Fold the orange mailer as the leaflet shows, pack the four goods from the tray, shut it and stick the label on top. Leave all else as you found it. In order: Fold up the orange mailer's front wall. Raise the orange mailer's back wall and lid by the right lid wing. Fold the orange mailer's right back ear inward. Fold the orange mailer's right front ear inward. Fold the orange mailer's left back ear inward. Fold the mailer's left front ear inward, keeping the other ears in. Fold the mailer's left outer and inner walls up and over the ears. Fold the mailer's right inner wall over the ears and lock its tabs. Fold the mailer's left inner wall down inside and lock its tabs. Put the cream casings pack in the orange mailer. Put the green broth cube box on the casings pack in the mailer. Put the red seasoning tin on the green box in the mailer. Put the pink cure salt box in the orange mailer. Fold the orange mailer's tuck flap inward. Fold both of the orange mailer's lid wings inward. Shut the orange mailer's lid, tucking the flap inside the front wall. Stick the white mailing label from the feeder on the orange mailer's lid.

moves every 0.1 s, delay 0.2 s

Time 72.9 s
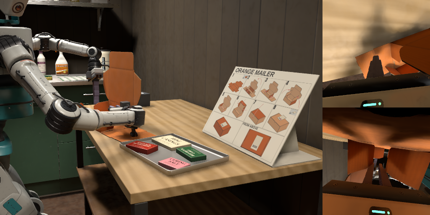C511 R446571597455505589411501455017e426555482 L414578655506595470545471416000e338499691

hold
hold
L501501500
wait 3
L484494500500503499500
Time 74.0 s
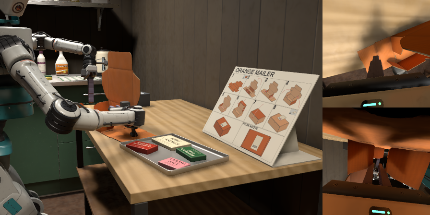C511 R445571597455505589411501455017e426555482 L405573654506596472536471411000e329498693

L487484480503518496510
L489486480503518496508e500490498
L492489479502518496513
L495490476502518496500
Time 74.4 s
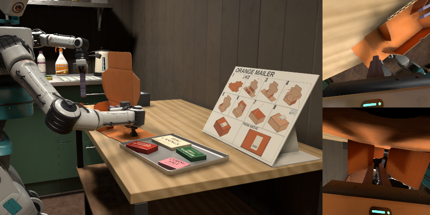C511 R445571597455505589411501455017e426555482 L398565646505597475509475404000e327494693

L497491475503518497509
L500492474503518496500
L503492473502518496520
L504494473502518496500
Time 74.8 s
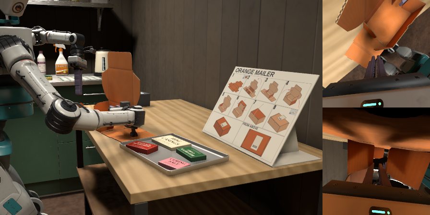C511 R445571597455505589411501455017e426555482 L397561635505597478481479404019e331491691

L507496472503517496504e522491489
L509498472503517496500e524493488
L512500472503518496503e527496486
L516502470502518495500e530496482
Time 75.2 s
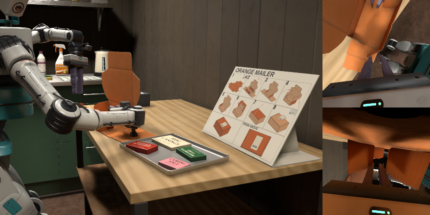C511 R445571597455505589411501455017e426555482 L400559623505598481455485412031e341488687

L519503467502518495500
L519504466503517496500
L519505468503517496504
L516508475502516495500
